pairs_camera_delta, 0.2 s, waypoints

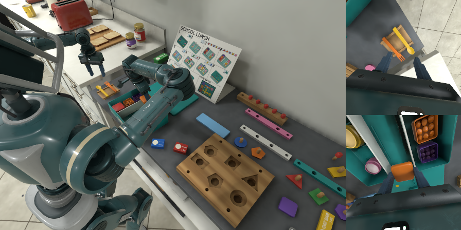R -136 -90 951, 17 59 79, -54 -61 58, 52. L -415 -227 1038, 3 67 74, -99 -8 11, 58. Base. Camera 730, -3 -67 -74

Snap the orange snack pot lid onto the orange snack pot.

R: position x=-57 y=-5 z=+9 rotation rx=+0.0 ry=-2.9 rz=-2.7 grip=-9 | L: position x=+0 y=+0 z=+0 | base forward=+0 left=+0 turn_left=+0.0
